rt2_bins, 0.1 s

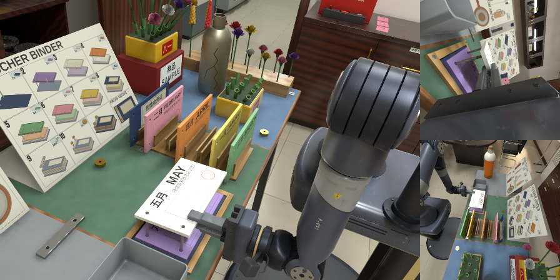R 324 328 80, 100 2 -4, 4 0 100, 7. Base. Camera 158 784 621, 26 -77 -58, -91 -40 11

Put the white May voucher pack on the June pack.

0 128 129 127 128 128 128 255 128 128 128
